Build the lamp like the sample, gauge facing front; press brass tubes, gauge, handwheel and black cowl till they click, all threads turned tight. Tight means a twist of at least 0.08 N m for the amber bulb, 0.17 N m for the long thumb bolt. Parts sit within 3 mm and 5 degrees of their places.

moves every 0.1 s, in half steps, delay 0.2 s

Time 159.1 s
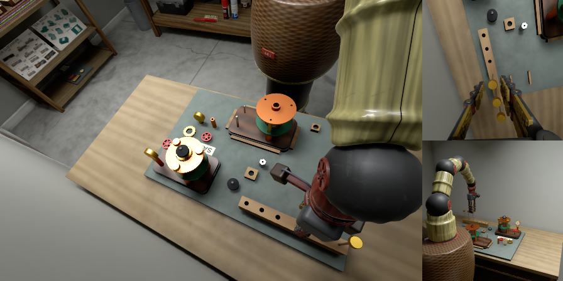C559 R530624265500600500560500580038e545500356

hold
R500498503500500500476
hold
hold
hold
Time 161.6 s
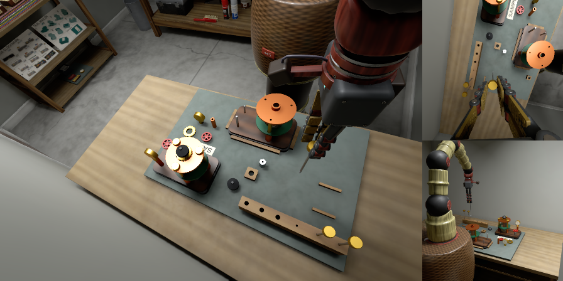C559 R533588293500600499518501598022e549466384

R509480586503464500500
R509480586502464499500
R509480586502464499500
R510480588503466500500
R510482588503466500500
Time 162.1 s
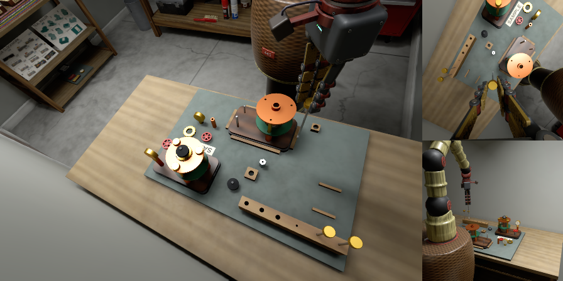C559 R536584318500600499482501598022e552456402

R509484586501466502500
R508488582500468500500
R508496569502474499500
R505506553503480500500
R501516530
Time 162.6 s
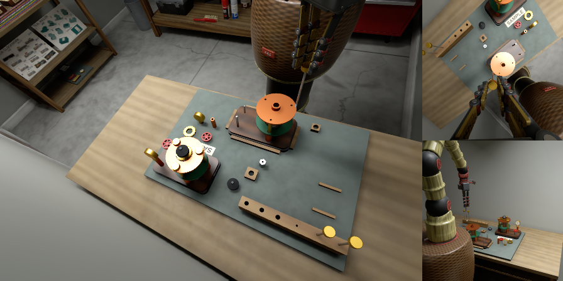C559 R539581340500600499453501588022e556449421

R500518510502496499500
R500510503
R500502503500500500500
Re502510509
hold
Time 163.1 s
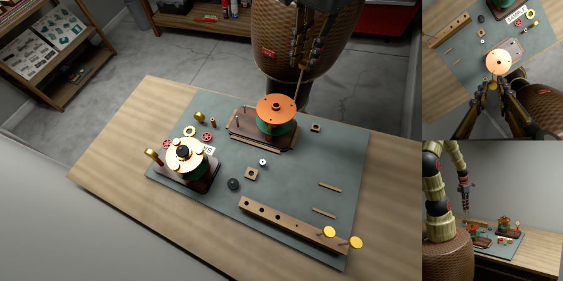C559 R539584344500600500447500585022e556449423

hold
R496504508
R495514512499500498500
R496518511
R498512507
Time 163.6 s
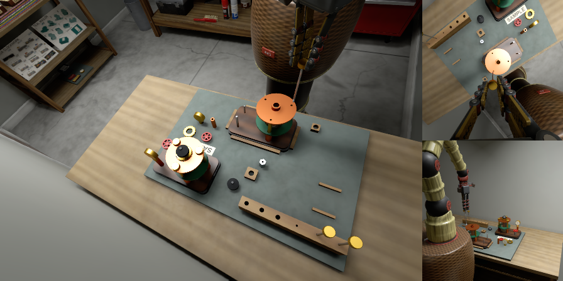C559 R539586346500600500447500585022e556449424

R499508506
R501504504
R501502504
R500502503
R500508503
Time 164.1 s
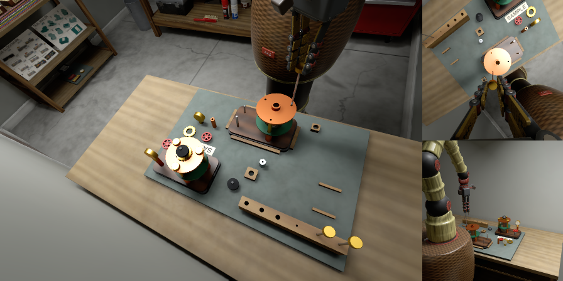C559 R538589346500600500447501585022e555450423

R500512503
R501510504
hold
hold
hold
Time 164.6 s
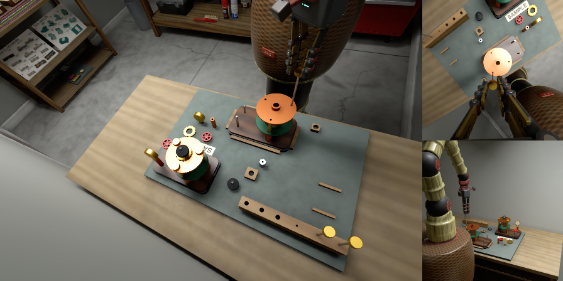C559 R538592346500600500447501585022e555451421

R500514503
R500536503
R500560503
R498572501
R500578503
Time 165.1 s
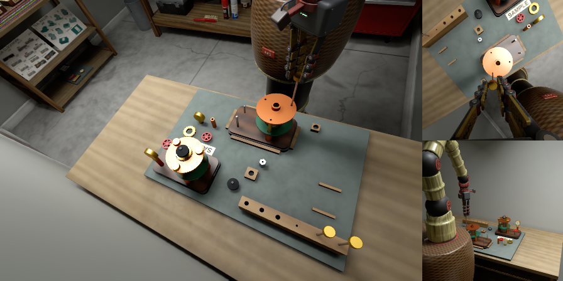C559 R538597346501600500447501585022e554453419

R501574504498500501500
R502564506
R501550504498500501500
R500532503
R501520504
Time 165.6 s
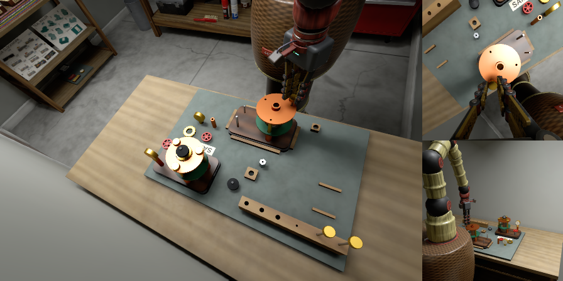C559 R538618346500600500447500585022e551462406

R500508503
hold
hold
R501498504500544500500
R500498503500588500500
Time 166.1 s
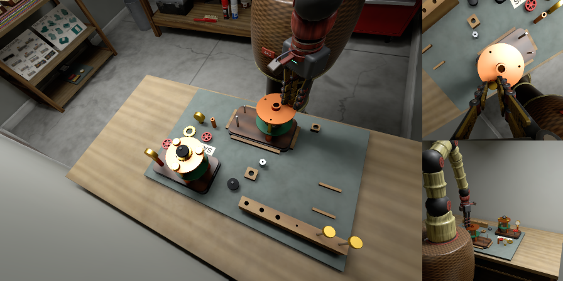C559 R538622346500600500447500585022e551465402

R500498503500604500500
R501498504500604500500
R501498504500606500500
R501496504500606500500
R501498504500606500500
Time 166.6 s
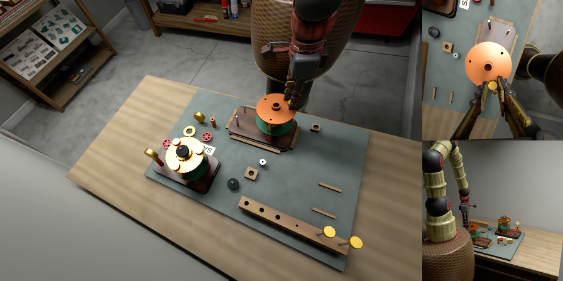C559 R538622346500600500523500597022e551465402

R501498504500604500500
R501498504500604500500
R501496504500606500500
R501498504500606500500
R501498504500606500500
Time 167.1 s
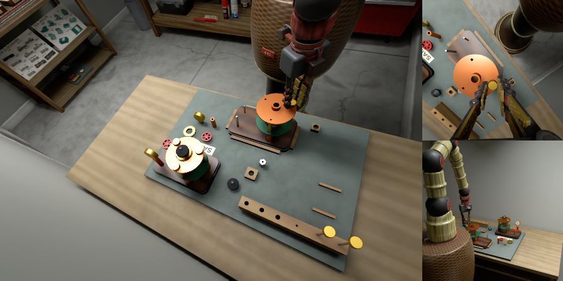C559 R538622346500600500594500535022e550464402

R501498504498606501500
R502496506498606501500
R502498506500606500500
R501498504500606500500
R503498503500604500500
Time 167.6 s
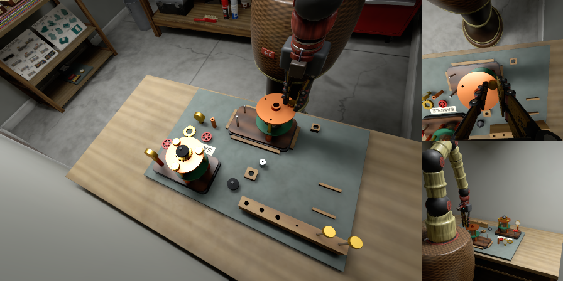C559 R538622346499600499581500442022e551464402

R503496503500604500500
R503498503499606498500
R503498503499606498500
R503498503500606500500
R503496503500598500500
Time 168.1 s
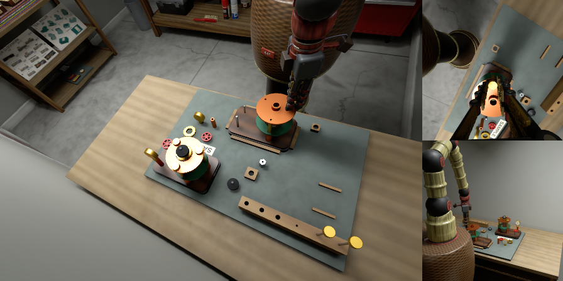C559 R538622346500600500497500400022e551464401

R503496503500562500500
hold
hold
hold
R500496503500500500500
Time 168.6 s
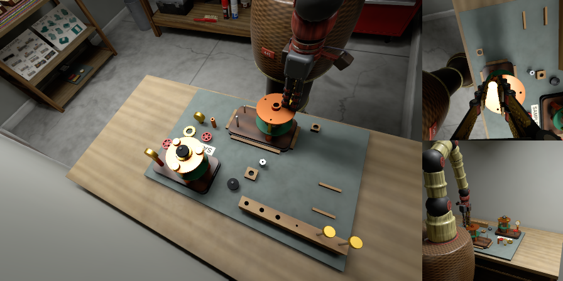C559 R538622346500600500444500417022e551464401

hold
hold
hold
R500496503500500500500
hold
hold
hold
R500496503500500500510
R500496503500500500505
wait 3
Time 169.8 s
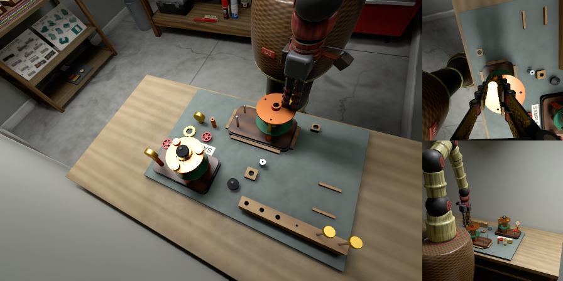C559 R538622346500600500443500418022e550464401

hold
R500492503
R503472503497498500500
R504456505
R502466506
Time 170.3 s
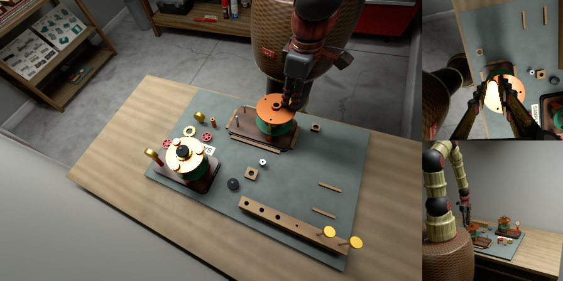C559 R538621346500600500443500418027e550464401

hold
hold
hold
hold
R502494499500500500511
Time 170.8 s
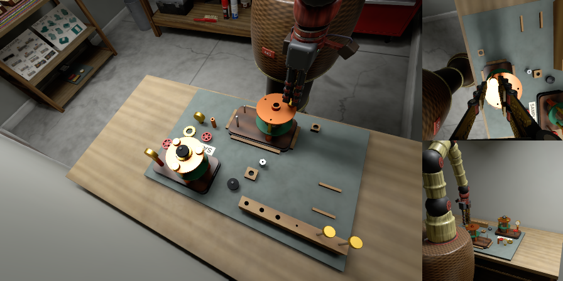C559 R538616347500600499444499417027e551461405

R502492477500494500500
R502490452500488500500
R503492425500484500500
R503494409500480500500
R505496402500476500500
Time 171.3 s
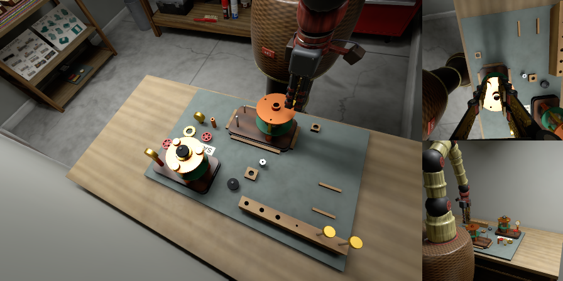C559 R539615339500600500449499414027e551462402

R505498402500476500500
R503496404497476500500
R503496404497476500500
R505498402497476500500
R505498402498476501500
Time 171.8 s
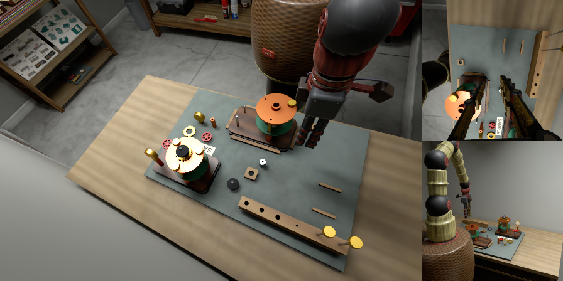C559 R540615312500600500468500405038e551469386

R504498401500476500500
R504498401499476498500
R505498402497476500500
R505498405497478500500
R504498411497480500500
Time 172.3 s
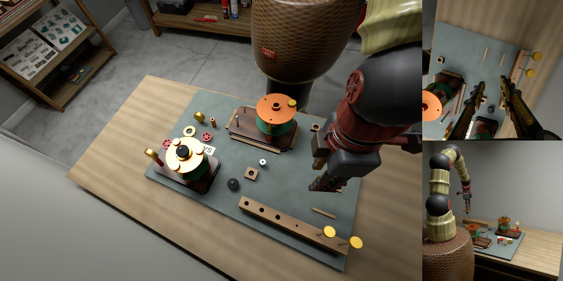C559 R541616284500600501491501400038e551481369

R503500422497480500500
R502502436497484500500
R502504452497488500500
R501508473
R501512492
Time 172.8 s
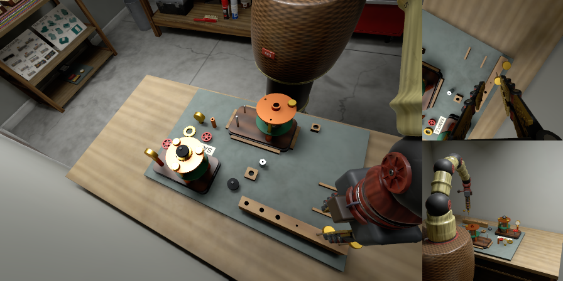C559 R542617262500600501508501400038e551496356

R501508502
hold
hold
hold
R498508504
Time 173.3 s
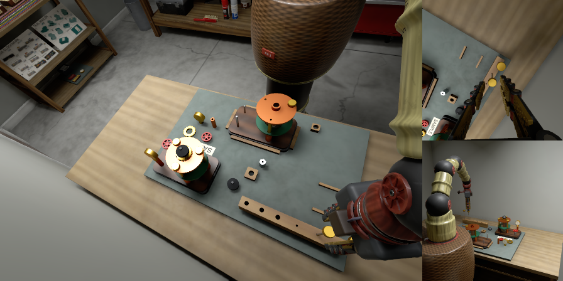C559 R542619259500600500510500400038e551500353

R498520504
R498522504
R498514504
R499506506
hold
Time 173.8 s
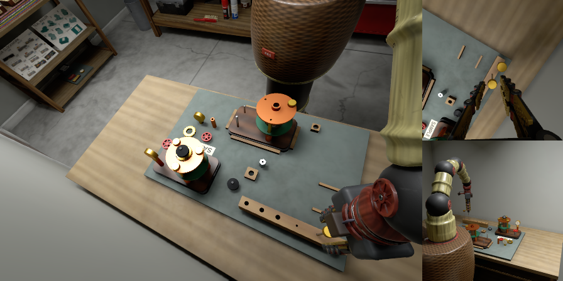C559 R541624259500600500510500400038e551503352

hold
hold
R500496503500498500477
hold
hold
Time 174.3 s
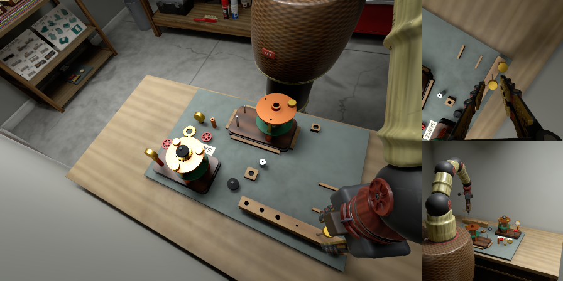C559 R541624260500600500510500400038e551503352

hold
hold
hold
hold
hold
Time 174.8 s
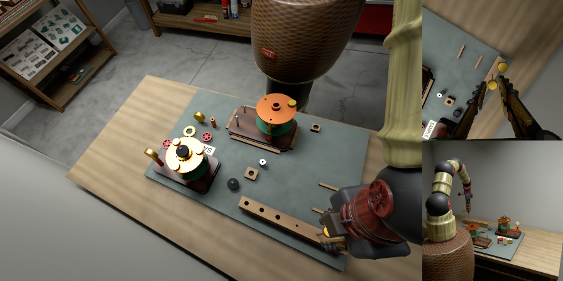C559 R541624260500600500511500401026e551503352

hold
hold
R501490504500500500490
R501466504
R500436503
